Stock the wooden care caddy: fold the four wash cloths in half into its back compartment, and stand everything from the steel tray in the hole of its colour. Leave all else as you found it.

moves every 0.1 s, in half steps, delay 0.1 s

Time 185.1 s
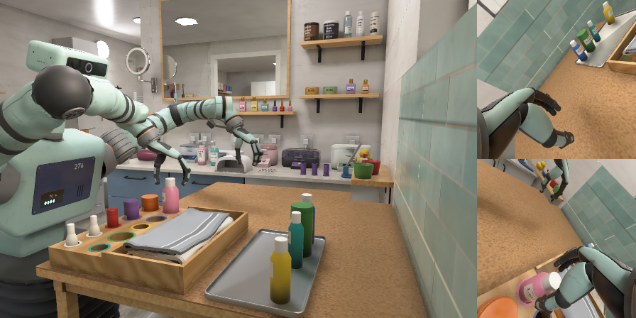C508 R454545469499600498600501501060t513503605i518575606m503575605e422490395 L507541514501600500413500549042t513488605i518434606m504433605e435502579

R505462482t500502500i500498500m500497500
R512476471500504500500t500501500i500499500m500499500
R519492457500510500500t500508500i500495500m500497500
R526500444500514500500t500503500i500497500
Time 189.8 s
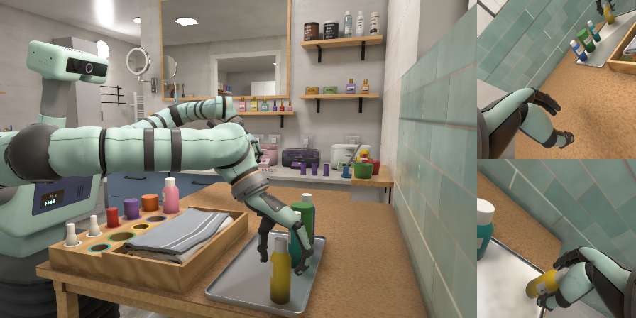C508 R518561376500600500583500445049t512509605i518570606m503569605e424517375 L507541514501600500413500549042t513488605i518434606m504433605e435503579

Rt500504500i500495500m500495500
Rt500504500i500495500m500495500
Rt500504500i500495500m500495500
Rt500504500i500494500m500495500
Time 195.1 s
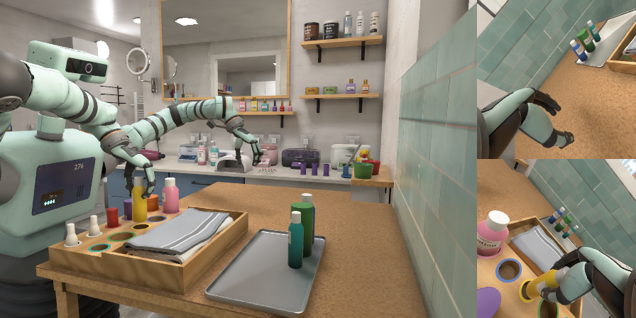C508 R442549438500600500594500467027t513518605i518557606m503557605e410490373 L507541514501600501413500549042t513488605i518434606m504433605e436503579

hold
R498500498
hold
R496496500
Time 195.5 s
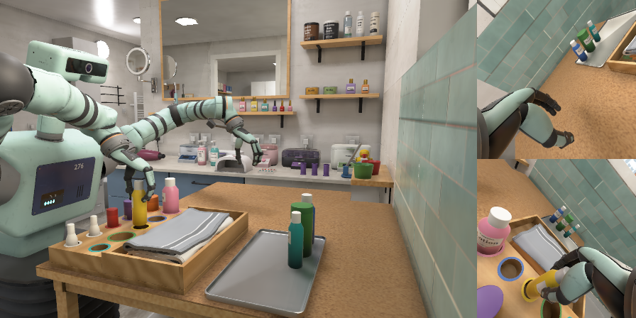C508 R442550438500600500594500467027t513518605i518557606m503557605e411490373 L507541514501600500413500549042t513488605i518434606m504433605e436503579

R496496500
R498498500500500498500
R500502498502500496500
R500502498
R498502498
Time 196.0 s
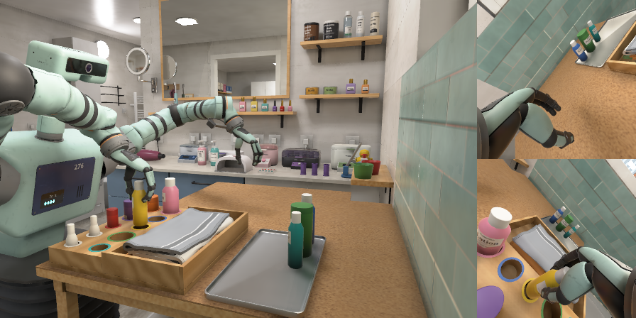C508 R442551438501600501594499467027t513518605i518557606m503557605e411491373 L507541514501600500413500549042t513488605i518434606m504433605e436503579

R496504500
R496504500
R498506500
R498508498
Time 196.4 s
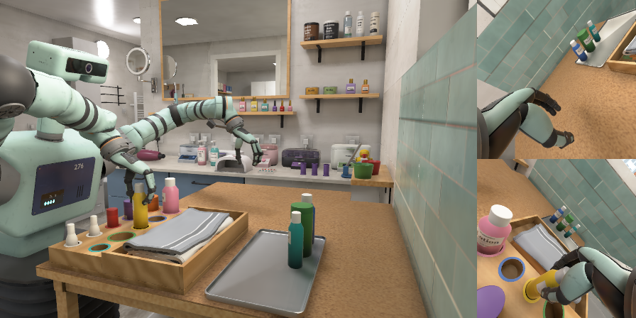C508 R442552438501600501594499467027t513518605i518557606m503557605e412492373 L507541514501600500413500549042t513488605i518434606m504433605e436503579

R496510498
R496512498
R498512500
R498512500
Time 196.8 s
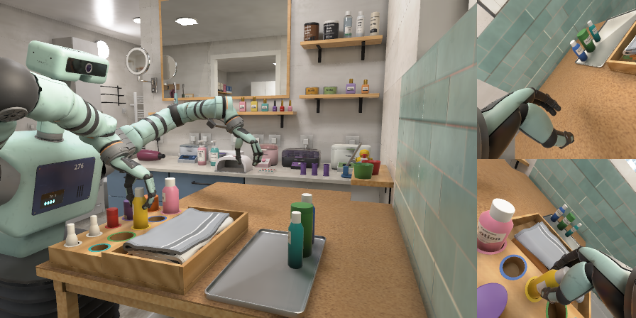C508 R442555438501600501594499467027t513518605i518557606m503557605e413493373 L507541514501600501413500549042t513488605i518434606m504433605e436503579

R496512500
R496510500
R498508498
R498506498
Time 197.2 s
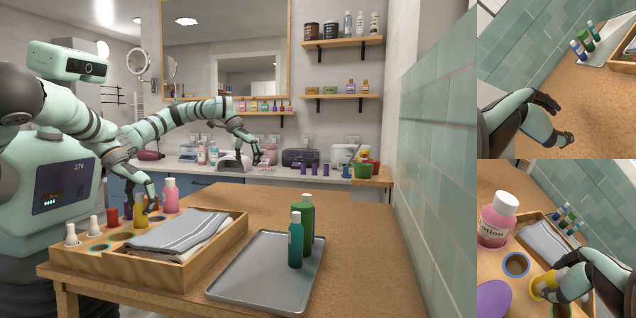C508 R442558438501600501594499467027t513518605i518557606m503557605e414495374 L507541514501600500413500549042t513488605i518434606m504433605e436503579

hold
R496500500
hold
hold
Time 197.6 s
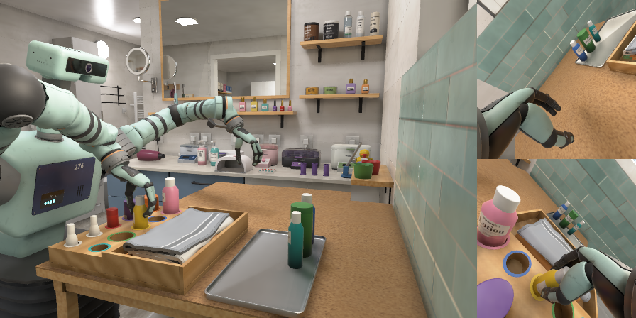C508 R442560438501600501594499467027t513518605i518557606m503557605e415495374 L507541514501600500413500549042t513488605i518434606m504433605e436503579

R498498498
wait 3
Rt501509498i499493498m500497499
Rt500501500i500499500m500499500
Rt500499500i500501500m500501500
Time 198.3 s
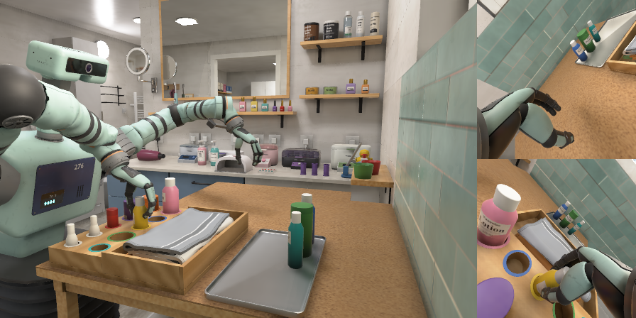C508 R442560438501600501594499467028t513517605i518558606m503557605e415495374 L507541514501600500413500549042t513488605i518434606m504433605e436503579

Rt500499500i500502500m500502500
Rt500499500i500502500m500503500
Rt500498500i500503500m500503500
Rt500493500i500509500m500509500
Rt500491500i500511500m500511500
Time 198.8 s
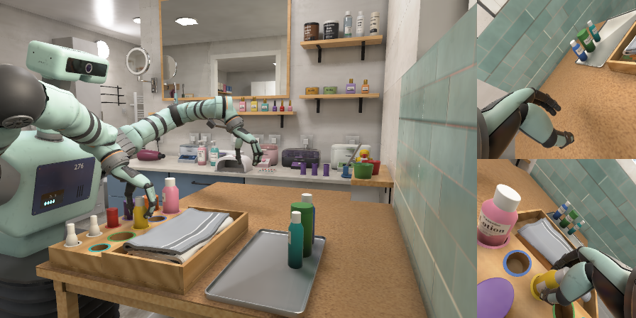C508 R442560438501600501594499467034t513514605i518561606m503560605e415495374 L507541514501600500413500549042t513488605i518434606m504433605e436503579

Rt500494500
hold
hold
hold
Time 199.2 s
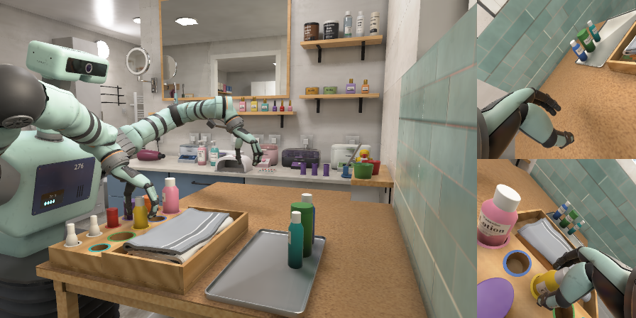C508 R442560438501600501594499467051t513507605i518571606m503571605e415495374 L507541514501600500413500549042t513488605i518434606m504433605e436503579

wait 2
R498488500m500501500
R498476500
R496466500
R496460498
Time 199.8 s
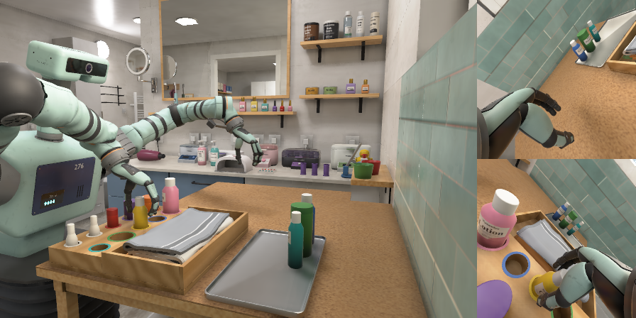C508 R442557438501600501594499467052t513507605i518571606m503571605e413493373 L507541514501600501413500549042t513488605i518434606m504433605e436503579

R498456498
R500454498
R504458494
R511462491
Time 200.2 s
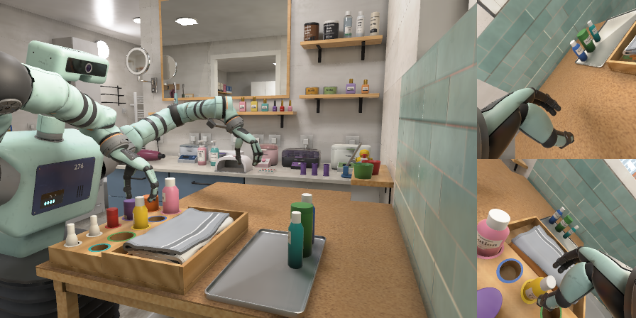C508 R443547438501600501594499467052t513507605i518571606m503571605e409489372 L507541514501600500413500549042t513488605i518434606m504433605e436503579

R526476480
R540490471
R551500464e500524478
R557502458500502500500e502528478
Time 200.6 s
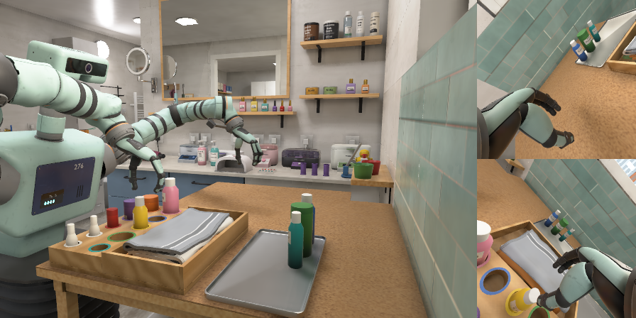C508 R450544433501600501594499467052t513507605i518571606m503571605e407490368 L507541514501600500413500549042t513488605i518434606m504433605e436502579

R563502454
R570502453
R570502451498502500500
R570502451
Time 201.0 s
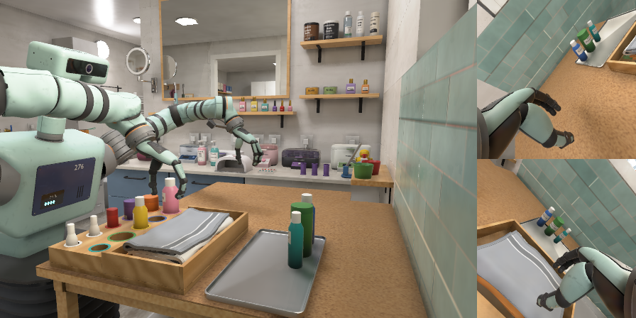C508 R465545423500600501594500466052t513507605i518571606m503571605e407495364 L507541514501600500413500549042t513488605i518434606m504433605e436503579

R570502451
R570502451
R572502451
R572502451500502498500
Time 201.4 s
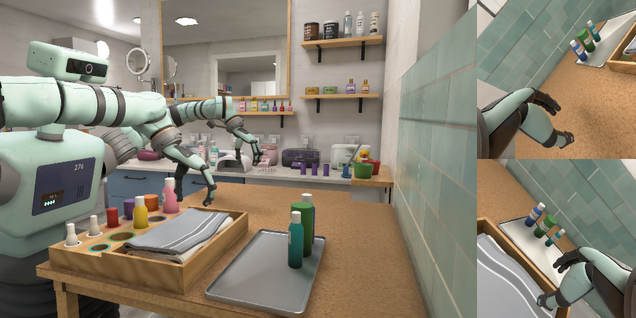C508 R481546412499600500594501466052t513507605i518571606m503571605e410500364 L507541514501600500413500549042t513488605i518434606m504433605e435503579

R568502453
R563504458
R557508464498500498500
R552510470
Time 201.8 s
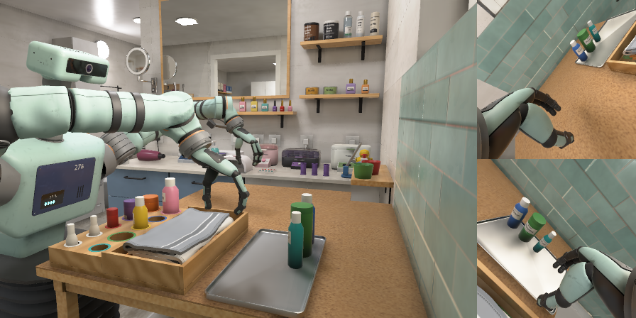C508 R497547402499600500594501465052t513507605i518571606m503571605e414504367 L507541514501600501413500549042t513488605i518434606m504433605e435503579

R550516476
R550520480
R550522480
R549524482
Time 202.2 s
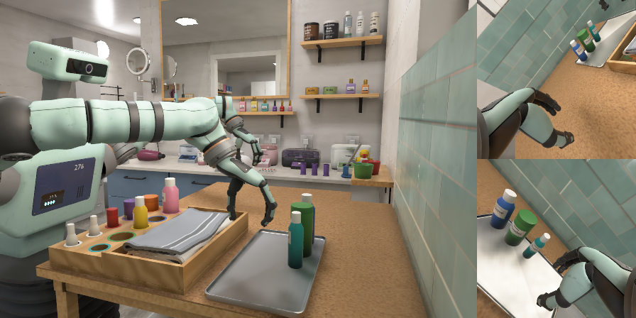C508 R508551397499600500594501465052t513507605i518571606m503571605e420509372 L507541514501600501413500549042t513488605i518434606m504433605e435503579

R547524483
R545522483
R539518489
R532514498
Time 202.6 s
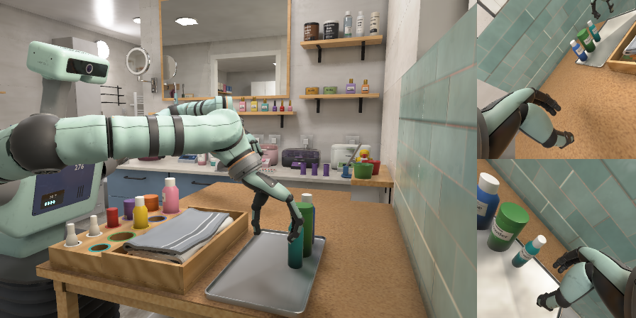C508 R519557393499600500594501465052t513507605i518571606m503571605e426515380 L507541514501600501413500549042t513488605i518434606m504433605e435503579

R523508512
R516504523
R512500527
R508498529
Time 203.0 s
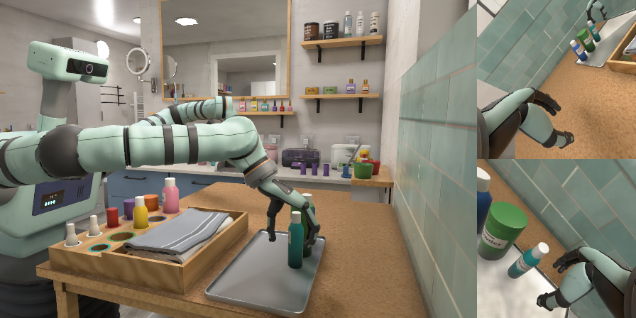C508 R525559396499600500594501465052t513507605i518571606m503571605e430518388 L507541514501600501413500549042t513488605i518434606m504433605e435503579

R506498529
R506498529
R506498529
R506498527
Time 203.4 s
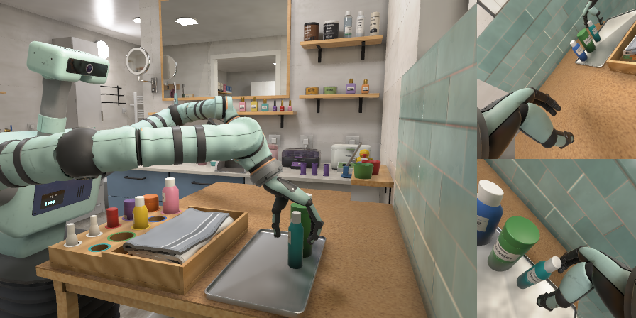C508 R528560402499600500594500465052t513507605i518571606m503571605e433519396 L507541514501600501413500549042t513488605i518434606m504433605e435503579

R503498520
R499498514
R495498508
hold
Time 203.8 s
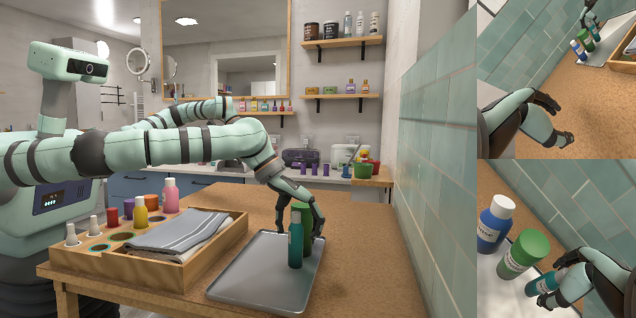C508 R530560406500600500594500465052t513507605i518571606m503571605e434520402 L507541514501600500413500549042t513488605i518434606m504433605e435503579

hold
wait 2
Rt500504500i500497500m500495500
hold
Rm500495500
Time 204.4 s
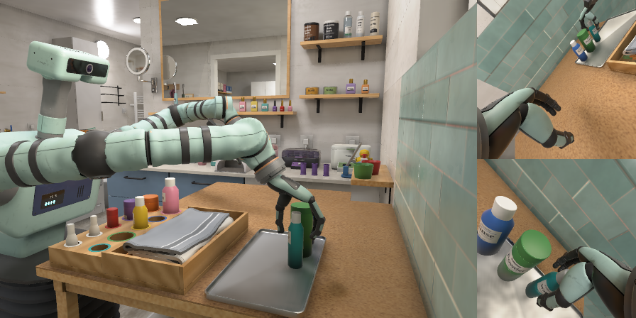C508 R530560406500600500594500465049t513509605i518570606m503569605e434520402 L507541514501600500413500549042t513488605i518434606m504433605e435503579

Rt500504500i500496500m500495500
Rt500504500i500495500m500495500
Rt500504500i500495500m500495500
Rt500504500i500494500m500495500
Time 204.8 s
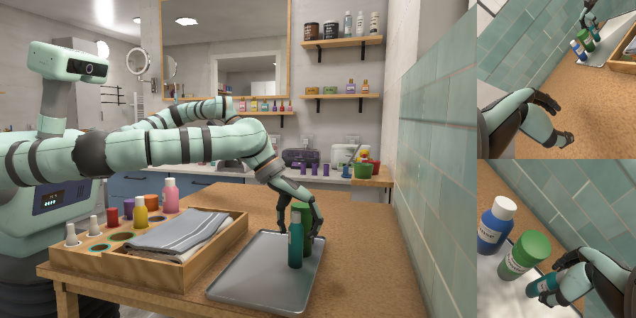C508 R530560406500600500594500465039t513513605i518565606m503563605e434520402 L507541514501600500413500549042t513488605i518434606m504433605e435503579

Rt500505500i500493500m500495500
Rt500505500i500493500m500495500
Rt500505500i500493500m500495500
Rt500506500i500492500m500495500
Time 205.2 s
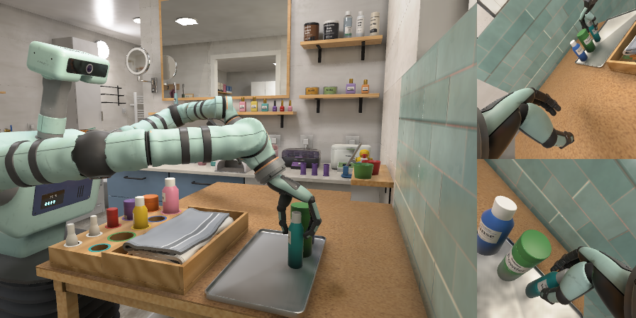C508 R530560406500600500594500465027t513518605i518557606m503557605e434520402 L507541514501600500413500549042t513488605i518434606m504433605e435503579

Rt500501499i500492499m500499499
Rt500508498i499495498m501498499
Rt501515496i499493497m501497498
Rt502518496i499492497m500496499
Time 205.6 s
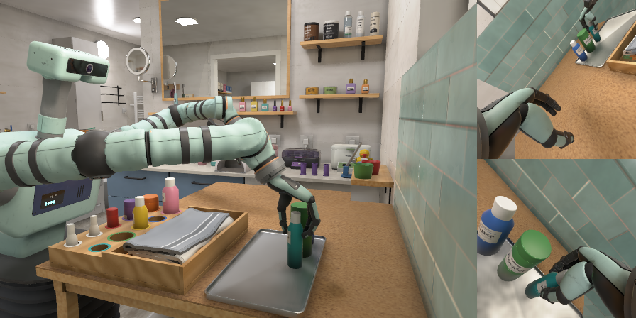C508 R530560406500600500594500465024t512518605i518554606m503555605e434520402 L507541514501600500413500549042t513488605i518434606m504433605e435503579

Rt501514497i500493498
Ri500492498
Rt501512497
hold
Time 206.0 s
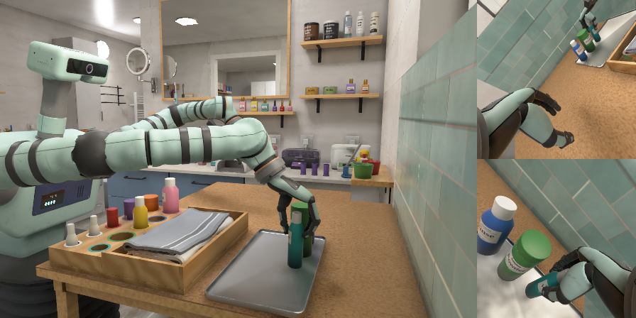C508 R530560406500600500594500465023t512520604i518554606m503556605e434520402 L507541514501600500413500549042t513488605i518434606m504433605e435503579

hold
hold
R492488499t502513497i499491497m501495498
R490480499t502514497
R486472499
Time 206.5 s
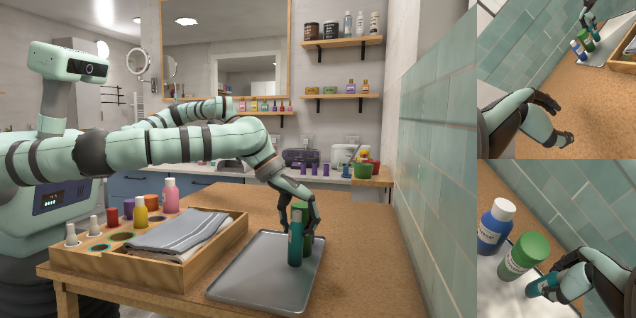C508 R529558406500600500594500465023t513520604i518554606m503556605e434519402 L507541514501600500413500549042t513488605i518434606m504433605e435503579

R482466501i499491497
R476464500t502515496
R472466502502502500500
R466466504t502516496i499490497m500495498
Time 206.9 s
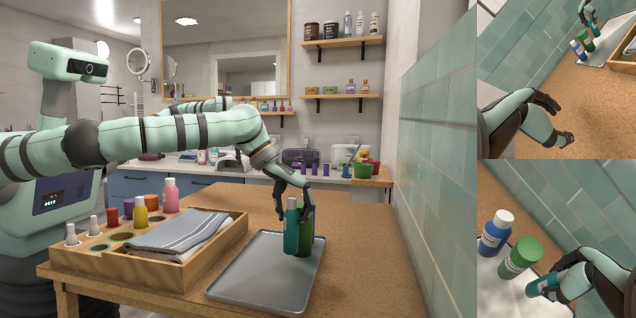C508 R526551407500600500593500464023t513520604i518554605m504555605e431514395 L507541514501600500413500549042t513488605i518434606m504433605e435503579

R458466505t502517496i499489497m500494498
R452466505
R450464504e479480460
R448466504i500489496e475482460
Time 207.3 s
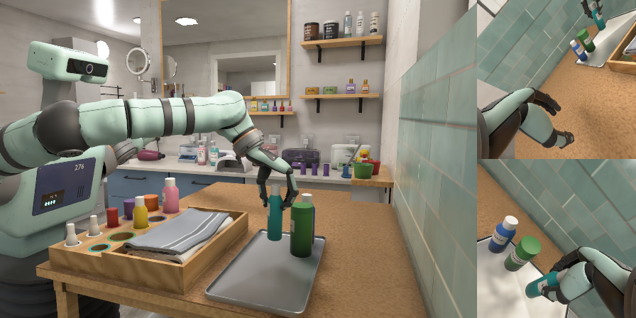C508 R517544408500600500593500464023t513520605i518554606m503555605e426507385 L507541514500600500413500549042t513488605i518434606m504433605e435503579

R446470502
R448480502500506502500
R448484500500512500500
R440490498502518500500
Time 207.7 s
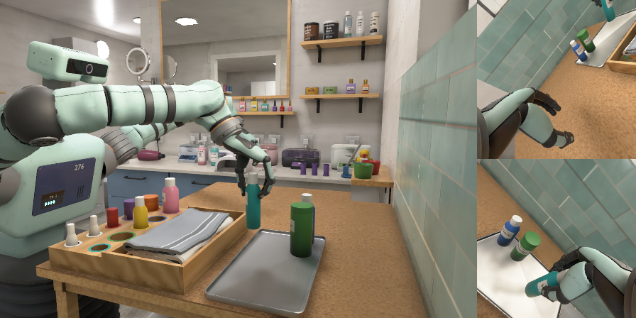C508 R506540409501600500592499460022t513520605i519554605m503555605e420501377 L507541514500600500413500549042t513488605i518434606m504433605e435503579

R428496497502524502500
R424498496500526502500
R424498496500526502500
R424496496500526502500
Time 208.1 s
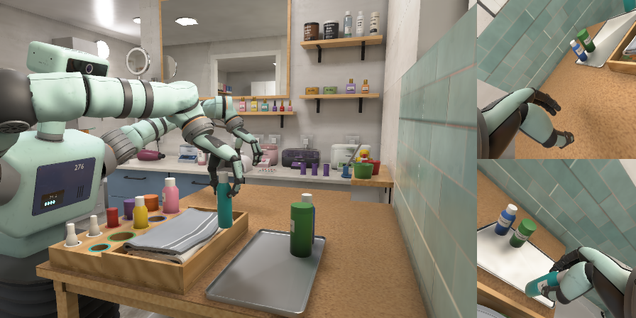C508 R490540409501600500583499444022t513520605i519554605m503555605e413495371 L507541514501600500413500549042t513488605i518434606m504433605e435503579

R424498494500526502500
R422498494500524502500
R422496496500524502500
R424498496502526504500
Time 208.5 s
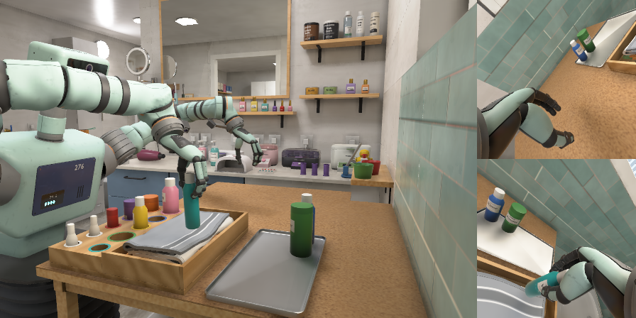C508 R473540408502600500571499429022t513520605i519554605m503555605e406490368 L507541514500600500413500549042t513488605i518434606m504433605e435503579

R424498496502526504500
R422498496500526502500
R422498496500526502500
R424498496500526502500e484490493
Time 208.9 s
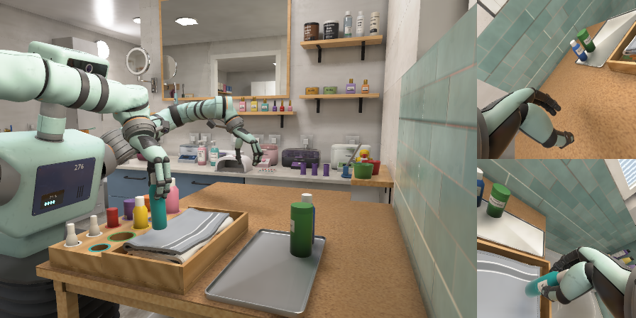C508 R457540407501600500556500417022t513520605i519554605m503555605e400486365 L507541514500600500413500549042t513488605i518434606m504433605e436503579

R424498496500526502500e486494493
R426498497500526502500
R430498497500524502500
R442498498500522502500
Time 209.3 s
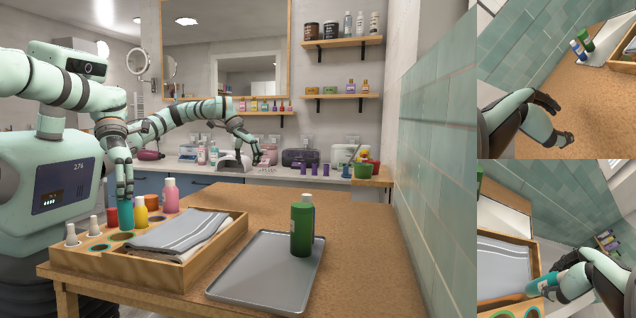C508 R441541406501600500539500408022t513520605i519554605m503555605e396484364 L507541514500600501413500549042t513488605i518434606m504433605e436502579

R454498497500520502500
R468500498500516502500
R478504498500510502500
R480510501500506502500
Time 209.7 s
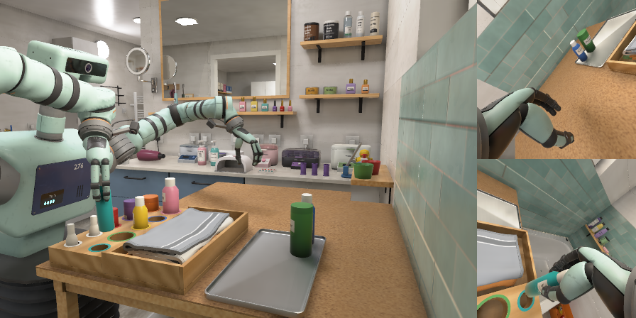C508 R434541406501600500528500404022t513520605i519554605m503555605e395484363 L507541514501600500413500549042t513488605i518434606m504433605e436502579

R478516500
R482522499
R488524499
R494518500
